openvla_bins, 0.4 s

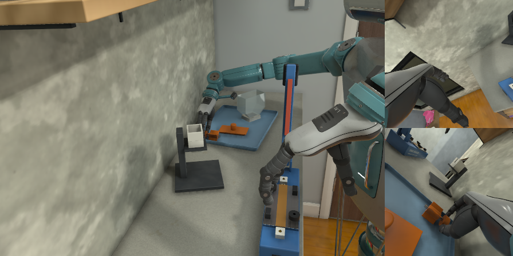R 49 15 1270, -7 98 19, -45 14 -88, 12, tips 15 28 124, 16 65 125, 6 44 68. L 168 90 468, 7 89 45, 100 -5 -5, 96, tips 15 12 123, 21 -106 124, 4 -106 125. Base. Camera 619, -7 -89 -45

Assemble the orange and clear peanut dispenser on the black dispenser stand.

126 104 116 133 142 131 0 128 128 128 128 128 128 128 128 125 128 128 128 128 128 128 255 128 128 128 128 128 128 128 128 128 128 128 128
